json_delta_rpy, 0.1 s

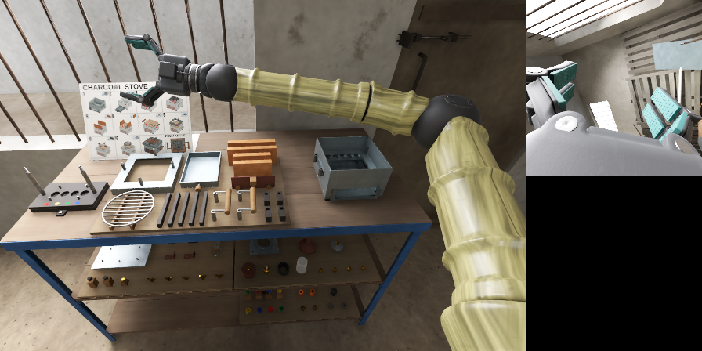R 801 210 430, 23 97 11, -52 22 -82, 112. Base. Head -9 39. Camera 135 -13 617, 76 -12 -64, -15 -99 0

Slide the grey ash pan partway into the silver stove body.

{"arm": {"position": {"x": -8.0, "y": 7.7, "z": -7.5}, "rotation": {"roll": -2.5, "pitch": -2.8, "yaw": 3.7}}}
